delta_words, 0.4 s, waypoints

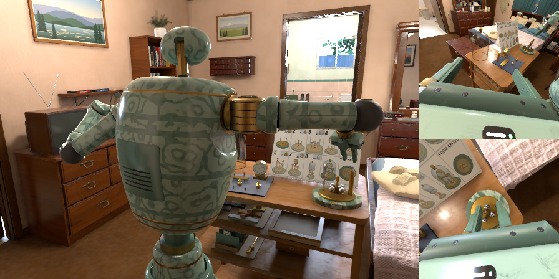R 564 349 1104, 34 89 29, 65 0 -76, 30. L -338 205 1384, 92 26 29, 27 11 -96, 110. Base. Camera 537, -1 23 97, 100 2 0

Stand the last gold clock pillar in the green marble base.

R left 129 up 12 away 79 ccw 8 L right 0 B500500500
